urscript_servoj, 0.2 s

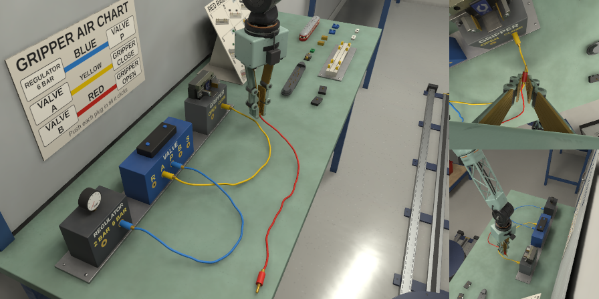R joints 60 43 107 -1 31 22, 400 -650 96, -1 0 -100, -99 -15 1, 13. Torso joints 227. Base. Camera 916 181 750, -34 -69 -64, -90 44 0
servoj([1.0489, 0.7523, 1.8656, -0.0204, 0.5335, 0.3897])
rq_move(236)
set_torso([0.227])
set_base([0.000, 0.000, 0.0000])

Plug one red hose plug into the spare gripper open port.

servoj([1.0234, 0.7726, 1.8193, -0.0046, 0.5534, 0.2348])
rq_move(255)
set_base([0.000, 0.000, 0.0003])
